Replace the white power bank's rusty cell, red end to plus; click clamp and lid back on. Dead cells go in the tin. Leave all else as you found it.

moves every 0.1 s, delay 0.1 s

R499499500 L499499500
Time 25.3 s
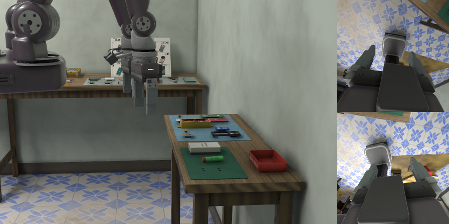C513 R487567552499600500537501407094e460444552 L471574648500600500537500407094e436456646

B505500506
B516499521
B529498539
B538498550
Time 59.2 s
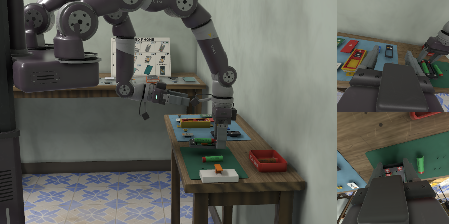C513 R545610606497600500504501400057e510493592 L522579655598519506506500400076e456501650

R499513502 L500498507500498499500
R499506500
R499501500500500500513
hold
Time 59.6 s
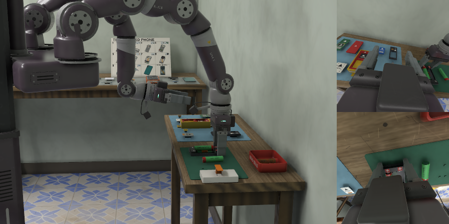C513 R545615607500600500509500400057e510498593 L523579658598518509509500400076e456501652

R498499500
hold
hold
hold
R499482499500502500500
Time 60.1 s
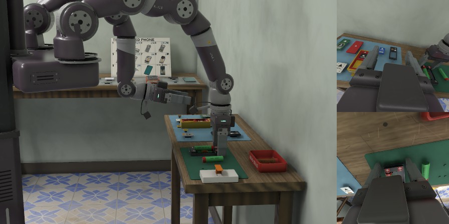C513 R545615607500600500509500400070e510498593 L523579658598518509509500400076e456501652

R499467498500505500500
R497473495500520499500 L498498500
R495487490500536500500
R496495488500543500500
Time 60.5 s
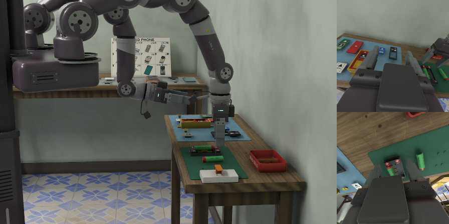C513 R544605605500600500479501402070e509489591 L523579658598518509509500400076e456500652

R495498488500544500500
R495498488500544500500
R494498488500544500500
R495498488500545500500
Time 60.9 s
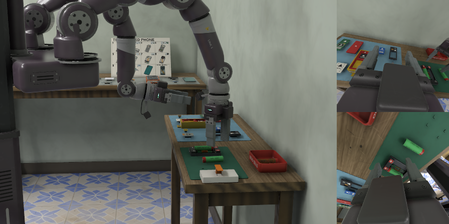C513 R542605600500600500429500430070e509487589 L523579658598518509509500400076e456500652

R495498488500544500470
R495498487500544500500
R495498488500544499500
R494498488500545499500
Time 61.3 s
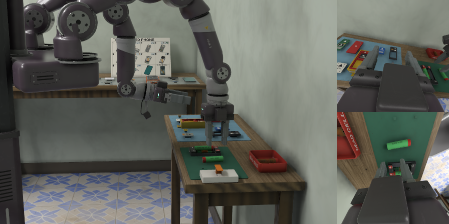C513 R541605595500600500401500488040e509486586 L523579658598518509509500400076e456500652

R494498488500545500500
R495498488500544500500
R495498488500544500500
R495498488500544500500
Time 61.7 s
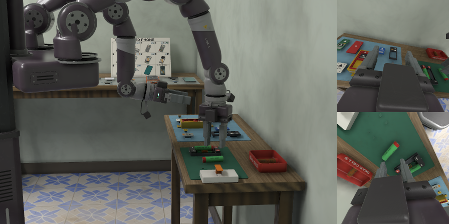C513 R539604590500600500415500552040e509484582 L523579658598518509509500400076e456500652

R495498488500543500500
R495498490500537500500
R496498493500528500500
R497499496500515500500
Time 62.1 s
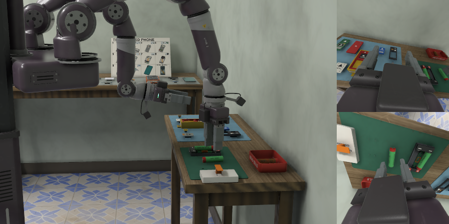C513 R537604585500600500458500591040e509483579 L523579658598518509509500400076e456500652

hold
hold
hold
R499508501
R499517501
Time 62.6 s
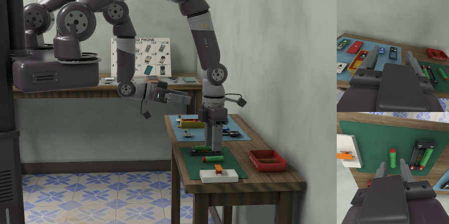C513 R537604584500600500466500594040e508483578 L523579658598518509509500400076e456500652

R499520500499500499500
R499517500
R498510501
Re506503500
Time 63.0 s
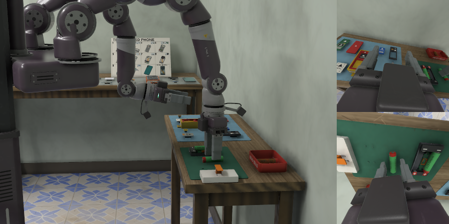C513 R537612584500600499466501594040e510490579 L523579658598518509509500400076e456500652

hold
R499499500500500500460
hold
hold
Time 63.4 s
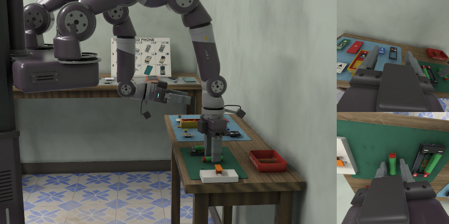C513 R537613584500600499466501594026e511490579 L523579658598518509509500400076e456500652

hold
hold
hold
R499482500
R499468500500502500500
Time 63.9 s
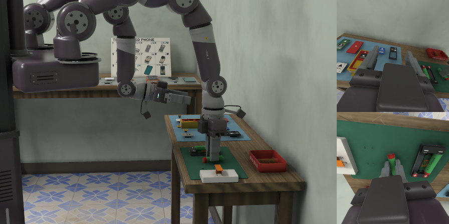C513 R537613584500600499466501594017e511488579 L523579658598518509509500400076e456500652

R499475501501504500500
hold
R499498500
hold
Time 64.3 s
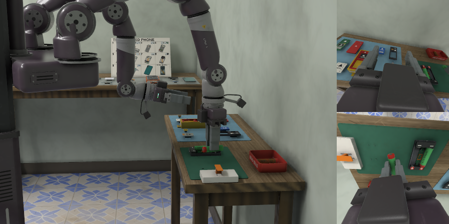C513 R537605584500600500469500595017e509483579 L523579658598518509509500400076e456500652

hold
hold
R498498503500488500500
R498499506500475500500
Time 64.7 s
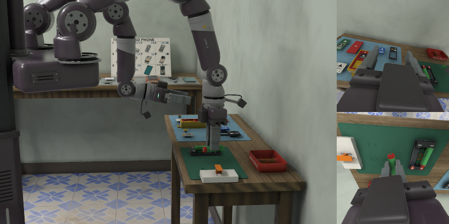C513 R537605584500600500469500595017e509483579 L523579658598518509509500400076e456500652

R498499508500466499500
R497500509500461499500
R497500509500458500500
R497499509500458500500
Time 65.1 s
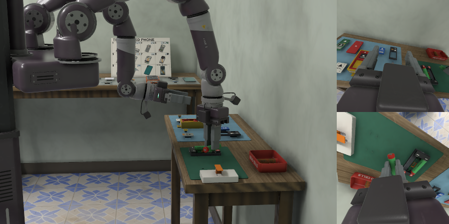C513 R536605588500600500424500565017e509483581 L523579658598518509509500400076e456500652

R497499509500458500500
R496500509500458500500
R496500509500459500500
R497499509500459500500
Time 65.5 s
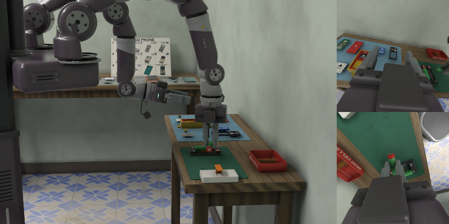C513 R536605591500600500401500515017e508483583 L523579658598518509509500400076e456500652

R497499509500458500500
R497499509500458500500
R496500509500458500500
R497500509500458500500
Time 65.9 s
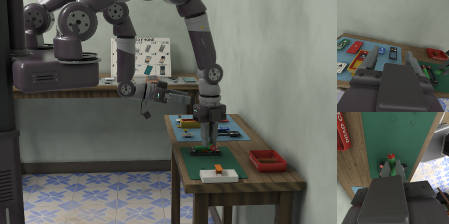C513 R535605595500600501411500454017e507484586 L523579658598518509509500400076e456500652

R497499509500458500500
R497499509500458500500
R497500509500458500500
R497500508500460500500
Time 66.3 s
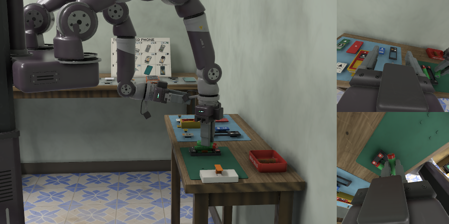C513 R534606599500600501455500411017e507484589 L523579658598518509509500400076e456500652

R497499507500466500500
R497499505500475500500
R498499503500486500500
hold
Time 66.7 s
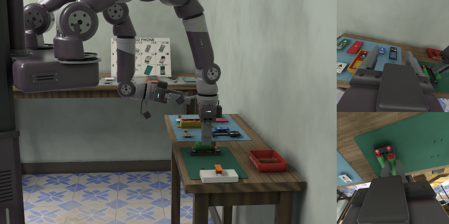C513 R533606602499600501504501400017e506485591 L523579658598518509509500400076e456500652

R499498500500499499500
hold
hold
R499502500500500495500
